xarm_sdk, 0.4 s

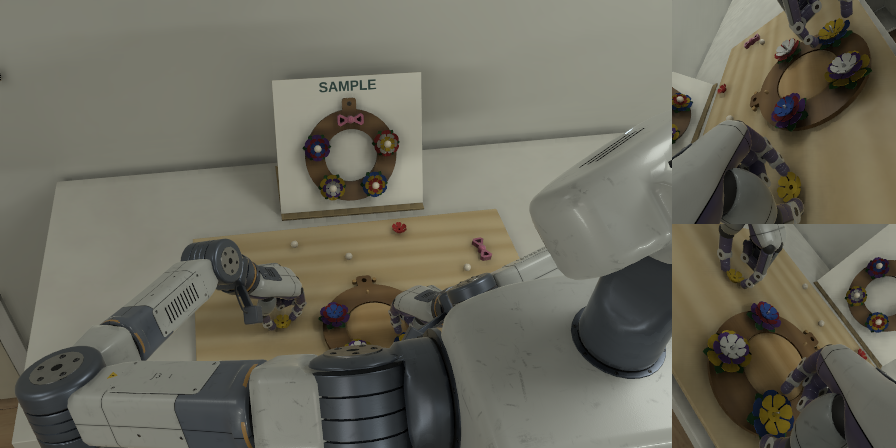R 386 58 47, -1 0 -100, 90 43 -1, 29, tips 15 16 125, 15 77 125, 7 43 72, -10 40 65, -21 39 58. L 475 265 24, 0 0 -100, -36 93 0, 13, tips 15 -28 124, 15 -68 125, 7 -43 70, -10 -41 63, -21 -40 57. Base. Camera -257 317 1006, 69 -13 -71, -16 -99 3
right.set_servo_cartesian([386.1, 58.2, 47.0, -179.5, -0.2, 115.2])
right.set_gripper_position(259)
right.move_thumb(14.6, 15.9, 124.7)
right.move_index(14.8, 77.1, 125.5)
right.move_middle(6.7, 43.3, 72.4)
right.move_ring(-9.6, 40.4, 64.6)
right.move_little(-21.4, 39.0, 58.4)
left.set_servo_cartesian([474.9, 264.9, 24.5, -179.8, 0.2, -158.9])
left.set_gripper_position(115)
left.move_thumb(14.8, -27.8, 124.1)
left.move_index(15.3, -68.2, 125.1)
left.move_middle(6.6, -43.3, 70.5)
left.move_ring(-9.6, -41.0, 63.0)
left.move_little(-21.3, -40.0, 56.8)
base.move(0.0, 0.0, 0.0)

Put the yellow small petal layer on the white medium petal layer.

right.set_servo_cartesian([400.9, 45.1, 71.4, -179.5, -0.3, 116.0])
right.move_thumb(14.6, 16.1, 124.7)
right.move_index(14.8, 76.5, 125.5)
right.move_middle(6.7, 43.3, 73.5)
right.move_ring(-9.6, 40.4, 65.7)
right.move_little(-21.4, 39.0, 59.7)
left.set_servo_cartesian([474.5, 249.3, 60.3, -179.8, 0.2, -153.8])
left.set_gripper_position(85)
left.move_thumb(15.0, -29.7, 123.8)
left.move_index(15.5, -65.1, 125.4)
left.move_middle(6.6, -43.3, 70.3)
left.move_ring(-9.6, -40.6, 63.4)
left.move_little(-20.9, -39.4, 57.2)
base.move(0.0, -0.2, 0.0)
